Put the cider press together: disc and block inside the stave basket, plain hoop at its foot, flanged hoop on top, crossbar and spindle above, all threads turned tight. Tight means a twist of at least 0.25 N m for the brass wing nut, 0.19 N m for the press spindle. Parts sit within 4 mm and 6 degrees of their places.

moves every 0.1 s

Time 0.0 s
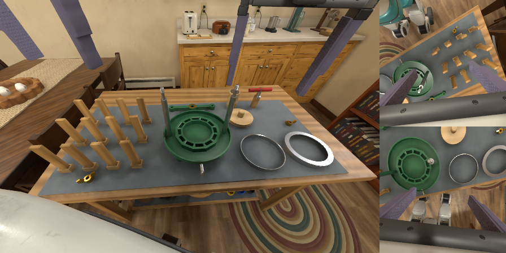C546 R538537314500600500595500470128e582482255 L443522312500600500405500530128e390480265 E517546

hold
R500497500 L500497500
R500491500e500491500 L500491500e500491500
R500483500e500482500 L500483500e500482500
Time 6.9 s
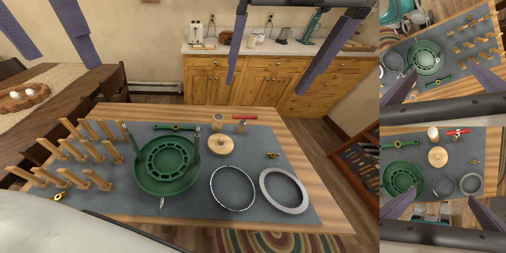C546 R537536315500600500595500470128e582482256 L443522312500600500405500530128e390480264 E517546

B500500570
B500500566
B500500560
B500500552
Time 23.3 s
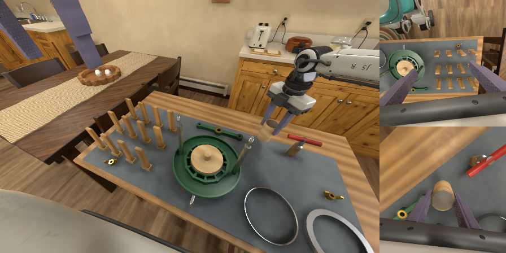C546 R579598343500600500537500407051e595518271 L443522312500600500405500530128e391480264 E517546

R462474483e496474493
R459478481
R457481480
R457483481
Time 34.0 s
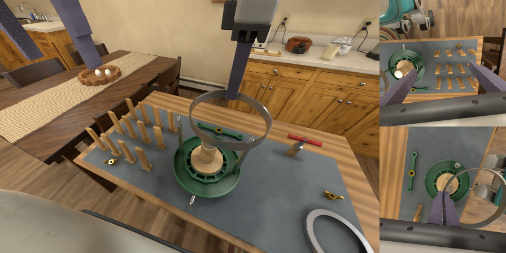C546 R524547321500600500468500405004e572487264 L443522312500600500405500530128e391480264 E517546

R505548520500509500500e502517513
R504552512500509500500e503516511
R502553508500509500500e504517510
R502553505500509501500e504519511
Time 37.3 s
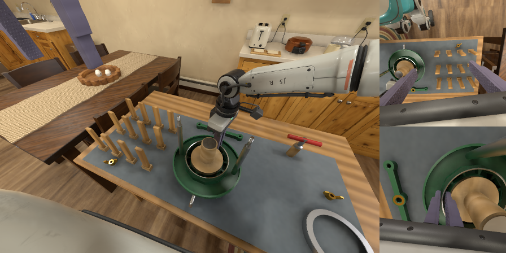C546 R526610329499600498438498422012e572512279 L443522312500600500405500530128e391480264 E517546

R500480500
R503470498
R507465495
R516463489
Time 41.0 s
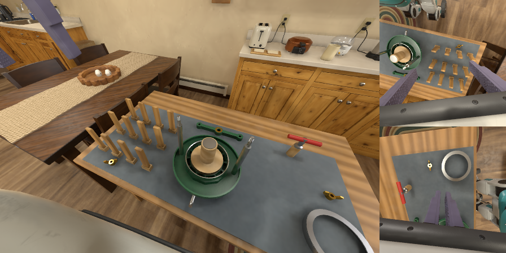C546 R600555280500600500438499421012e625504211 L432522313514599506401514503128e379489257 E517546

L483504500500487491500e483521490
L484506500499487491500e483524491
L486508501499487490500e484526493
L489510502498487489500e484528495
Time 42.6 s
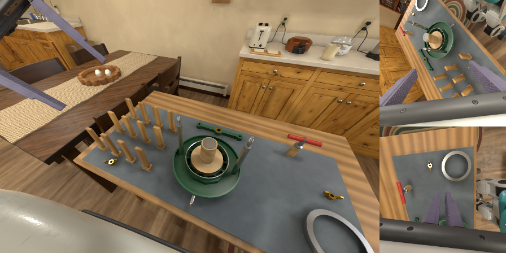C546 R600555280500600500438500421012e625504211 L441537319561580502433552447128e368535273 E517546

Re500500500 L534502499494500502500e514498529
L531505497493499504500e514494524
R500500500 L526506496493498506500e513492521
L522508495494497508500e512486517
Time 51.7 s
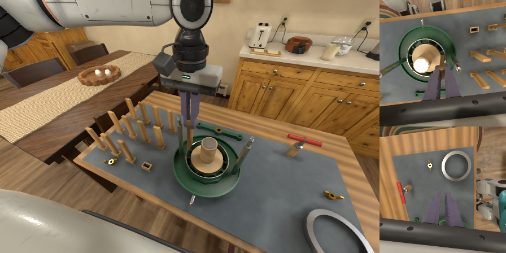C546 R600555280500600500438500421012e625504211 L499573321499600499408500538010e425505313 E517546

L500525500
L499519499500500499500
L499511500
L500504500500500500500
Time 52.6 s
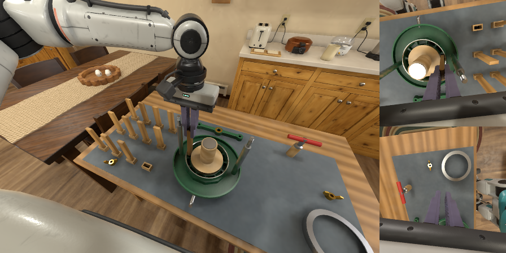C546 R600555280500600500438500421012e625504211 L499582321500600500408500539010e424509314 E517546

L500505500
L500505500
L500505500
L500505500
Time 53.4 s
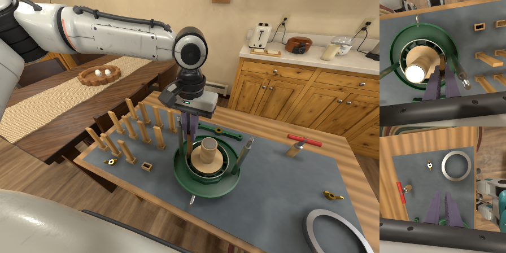C546 R600555280500600500438500421012e625504211 L499587321500600500408500539010e425511315 E517546

L500504500
L500504500501500500510
L500503500501500500509
hold
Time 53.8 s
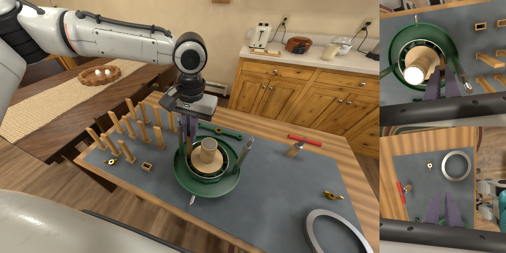C546 R600555280500600500438500421012e625504211 L499589321500600501408500539018e425511316 E517546

L500500500
hold
L500500500
hold
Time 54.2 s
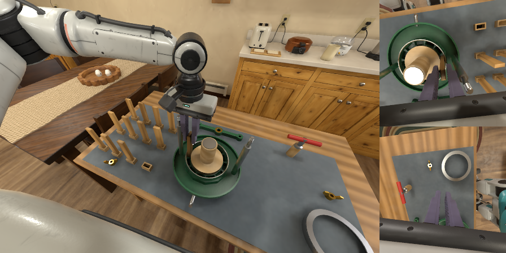C546 R600555280500600500438500421012e625504211 L499589321500600501408500539019e425511316 E517546

hold
hold
hold
hold
hold
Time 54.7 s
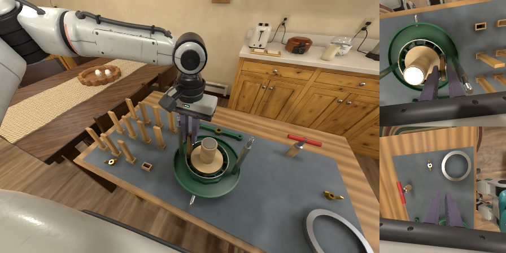C546 R600555280500600500438500421012e625504211 L499589321500600501408500539019e425511316 E517546

L500491500
L500481500
L500471500e498486494
L500466499499501500500e499484493
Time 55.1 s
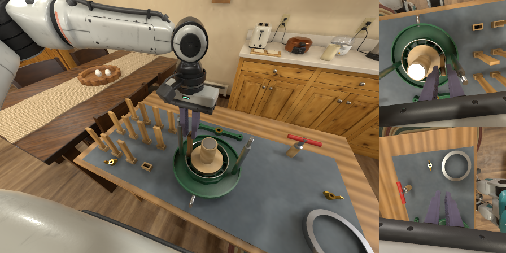C546 R600555280500600500438500421012e625504211 L499581321500600501408500539019e424508314 E517546

L500466499500503500500e499486494
L499469500500505500500e500489495
L497473502500510500500e499491495
L495476504500515500500
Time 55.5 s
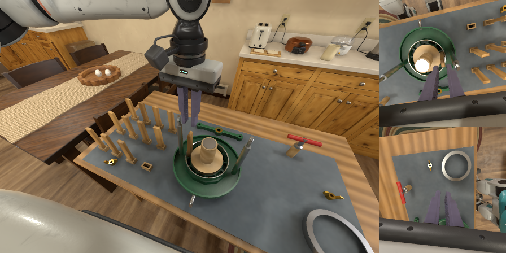C546 R600555280500600500438500421012e625504211 L498567321500600501412500548019e423503312 E517546

L490479506500518500500
L485484508500518501500
L482490511500518501500
L480495512500518500500
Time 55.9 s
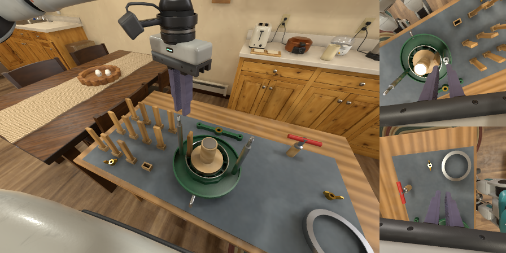C546 R600555280500600500438500421012e625504211 L493560324500600501429500570019e419503311 E517546

L479499513500518500500
L478501513500518501513
L479504513500518501500
L480506512500519500500
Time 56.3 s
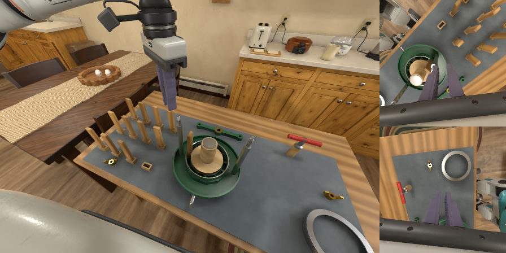C546 R600555280500600500438500421012e625504211 L483560330500600500450500587019e412508310 E517546

L479508512500519500500e485509497
L480510512500518501500e486507496
L482512511500518501500
L483515510500518500500
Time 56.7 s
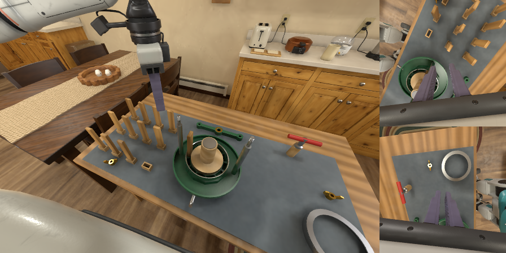C546 R600555280500600500438500421012e625504211 L475564335500600500477500597032e406512309 E517546

L484517509500518500500
L486519508500518500500
L489521507501518500500
L492523505501518500500
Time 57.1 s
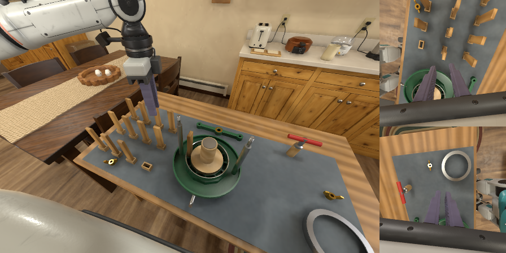C546 R600555280500600500438500421012e625504211 L468573339500600500505500600032e401518308 E517546

L493523503500518500500
L495524503500518500500e497507500
L497523502500517500500
L499521501500515500500
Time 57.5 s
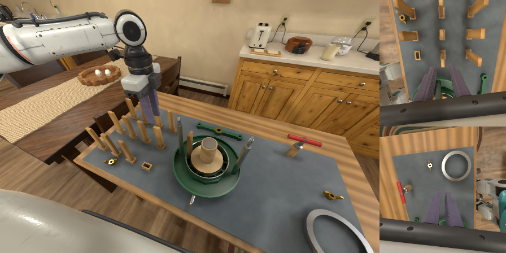C546 R600555280500600500438500421012e625504211 L466584340500600500532500595032e398522308 E517546

L500513500500509500500
L500504500
L500499500501501500500
L500499500
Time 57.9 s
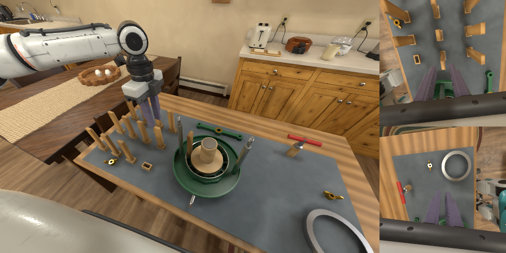C546 R600555280500600500438500421012e625504211 L466587340500600500540500592032e398524308 E517546

hold
L500502500
L500510500
L500519500
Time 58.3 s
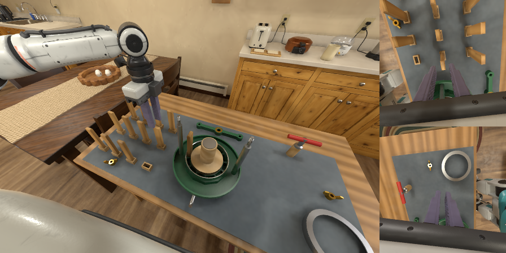C546 R600555280500600500438500421012e625504211 L466589340500600500540500592032e398524308 E517546

L500525501
L500526500
L500522500
L500516500
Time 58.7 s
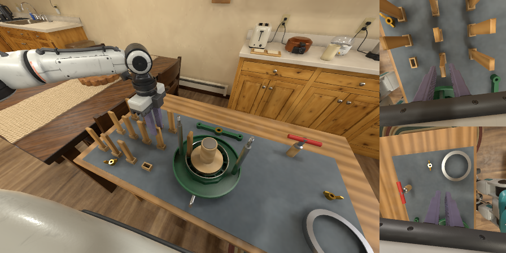C546 R600555280500600500438500421012e625504211 L466599340500600500540500592032e398529309 E517546

L499509500
hold
hold
L501499500500500500468
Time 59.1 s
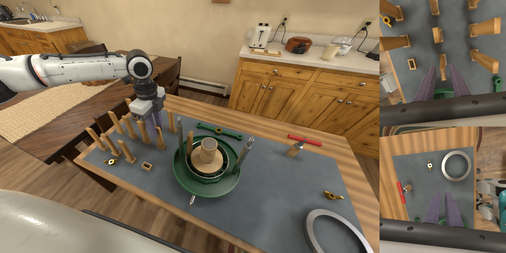C546 R600555280500600500438500421012e625504211 L466602340500600500540500592032e398530309 E517546

hold
L500500500
hold
hold
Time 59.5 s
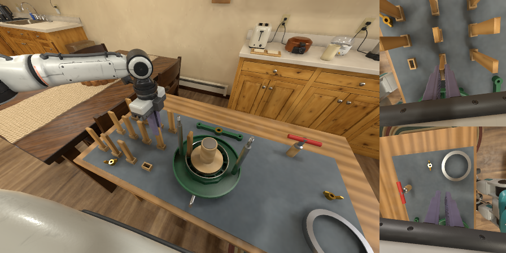C546 R600555280500600500438500421012e625504211 L466601340500600500540500592010e398530309 E517546

hold
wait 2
L500491500
L500480500500499500500
L501470500500494500500e502486499
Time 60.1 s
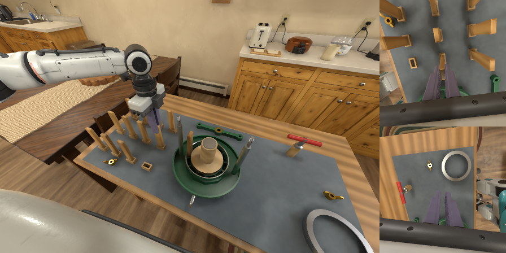C546 R600555280500600500438500421012e625504211 L466597340500600500539500592010e398528309 E517546

L504463500500489500500e505482500
L508459500499485500500e511481503
L514459500499483500500
L520461501500482500500
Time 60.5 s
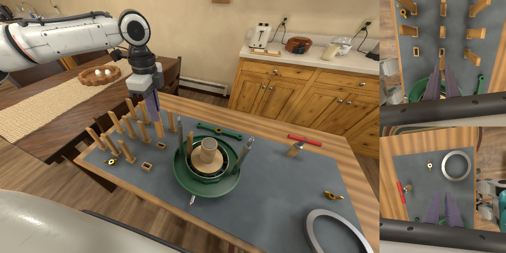C546 R600555280500600500438500421012e625504211 L470580341500600500519500598010e401520309 E517546

L524464501500481501500
L529467501500481500500
L532470501500482500500
L534472500500482500500e533478504
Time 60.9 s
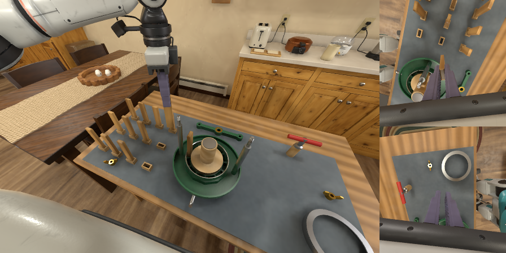C546 R600555280500600500438500421012e625504211 L482565341500600500490500600010e414512313 E517546

L535473497500481500500e534479502
L534474491501481500500e531482500
L532475484501481500500e527483498
L528478477500481499500e522483496
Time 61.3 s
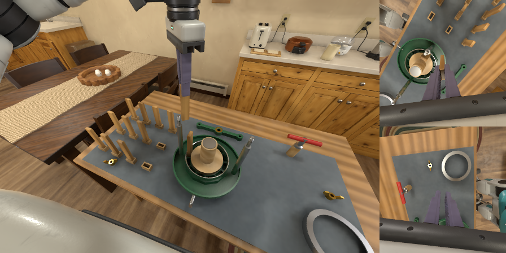C546 R600555280500600500438500421012e625504211 L497553337499600500462499592010e428503313 E517546

L524486472500482499500e516485495
L516509478500485500500e507496499
L508532488499489500500e500508504
L503547496499494499500
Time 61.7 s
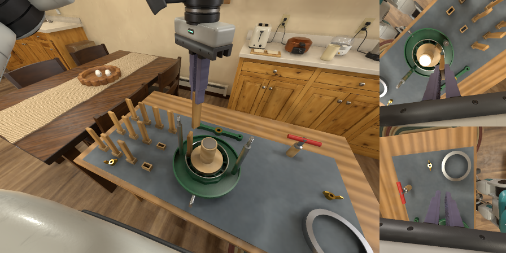C546 R600555280500600500438500421012e625504211 L504557328499600500442499581010e432501313 E517546

L501549499
L500545500
L500538500
L500529500e499510504
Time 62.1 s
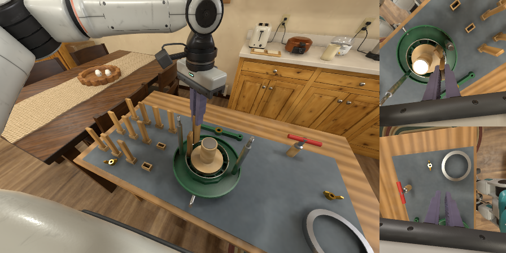C546 R600555280500600500438500421012e625504211 L505576327500600500440500580010e430510316 E517546

L500520500
L500511500
hold
hold
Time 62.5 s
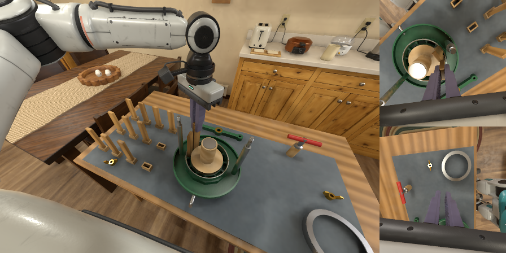C546 R600555280500600500438500421012e625504211 L505582328500600500441500580010e430512317 E517546

hold
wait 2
L499502500
L499504500
L499505500
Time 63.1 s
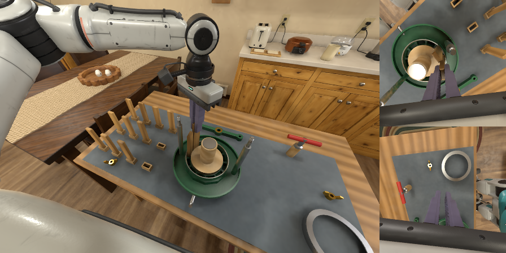C546 R600555280500600500438500421012e625504211 L504583328500600500441500580010e430513317 E517546

L500505500
L500506499
L500506499
L500505500
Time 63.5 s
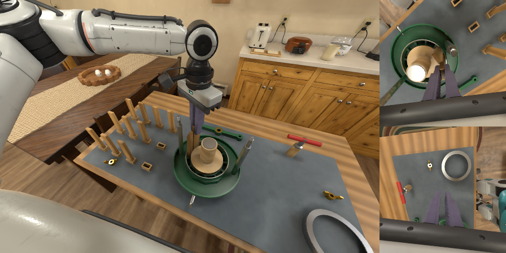C546 R600555280500600500438500421012e625504211 L504586327500600500441500580010e430514317 E517546

L500505500
L500505500
L500505500
L500505500
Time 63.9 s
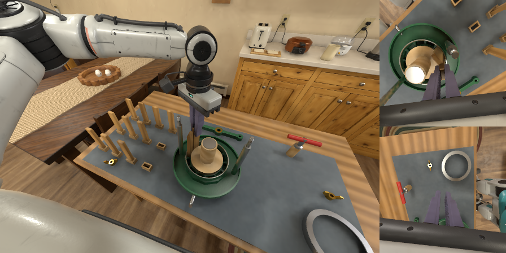C546 R600555280500600500438500421012e625504211 L504588327500600500441500580010e430515318 E517546

L500505500500500500510
L500503500500500500509
L500501500
hold
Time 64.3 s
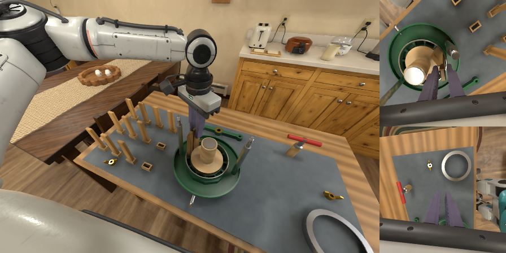C546 R600555280500600500438500421012e625504211 L504589327500600500440500580020e430515318 E517546

hold
hold
hold
hold
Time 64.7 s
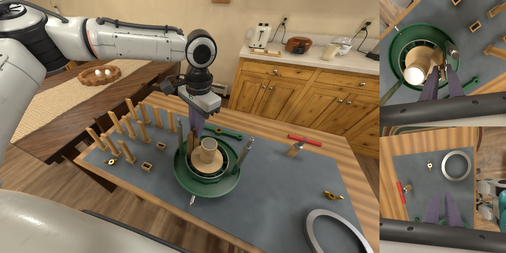C546 R600555280500600500438500421012e625504211 L504589327500600500440500580019e430516318 E517546

hold
L500492500
L500482500
L500474500
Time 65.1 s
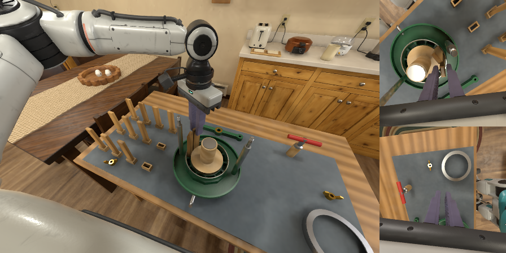C546 R600555280500600500438500421012e625504211 L504584327500600500441500580019e430514317 E517546

L499471501499502500500e500486495
L495475507499509500500
L490482514500515500500
L485492520500517500500
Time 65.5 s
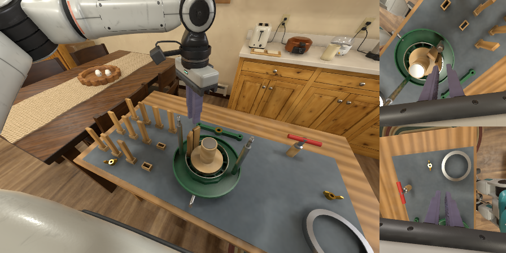C546 R600555280500600500438500421012e625504211 L501574332501600500454501589019e428510316 E517546

L483501523500517501500
L484507523500517501500
L484509523501517500513
L483509523501517500500
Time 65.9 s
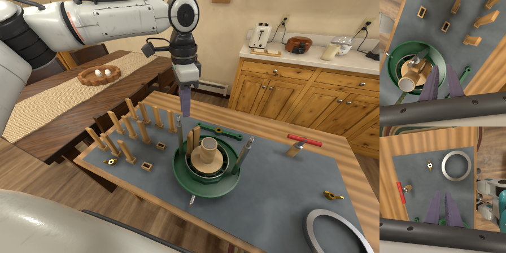C546 R600555280500600500438500421012e625504211 L494577342500600500479500598019e424514316 E517546

L483510523500517500500e492506500
L484510523500518500500
L484510523501518500500
L483510523501517500500
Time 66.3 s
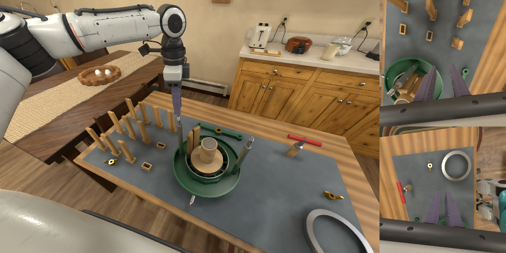C546 R600555280500600500438500421012e625504211 L487581352500600500506500600032e421518317 E517546

L483509523500517500500
L483510523500517500500
L484509522501517500500
L486508520501516500500
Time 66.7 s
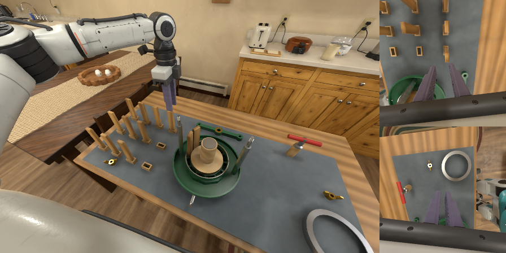C546 R600555280500600500438500421012e625504211 L479585362500600499531500595032e419522317 E517546

L488507517501513500500
L493505510501507500500
hold
hold
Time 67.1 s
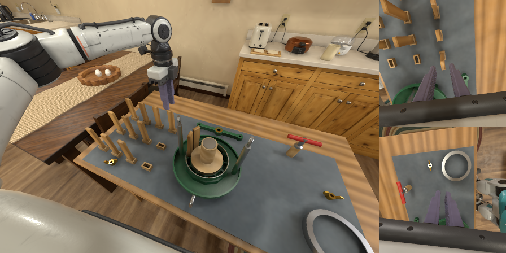C546 R600555280500600500438500421012e625504211 L477587366500600500540500592032e419524317 E517546

L500499500500500500500
hold
hold
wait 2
L501510500
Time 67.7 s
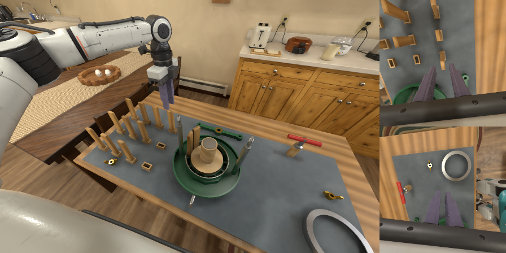C546 R600555280500600500438500421012e625504211 L477587366500600500540500592032e419523317 E517546

L501521500e500505501
L500526500
L499526500
L499522500
